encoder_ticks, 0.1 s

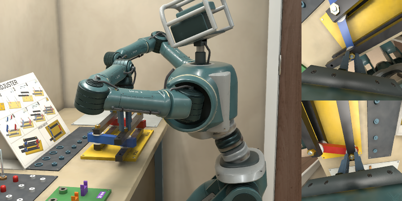R joints 127 41 -116 114 -65 79 149, 397 -156 109, 0 0 -100, 100 9 0, 16. L joints 102 39 -80 133 -71 96 -129, 283 113 110, 0 0 -100, -71 -70 0, 16. Torso joints 248. Base. Camera -96 1515 516, 19 -96 -21, -98 -19 -2
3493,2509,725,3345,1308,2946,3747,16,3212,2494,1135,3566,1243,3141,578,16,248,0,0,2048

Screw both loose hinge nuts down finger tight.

3491,2506,723,3342,1309,2948,3750,30,3211,2496,1136,3569,1239,3138,573,30,247,0,0,2048
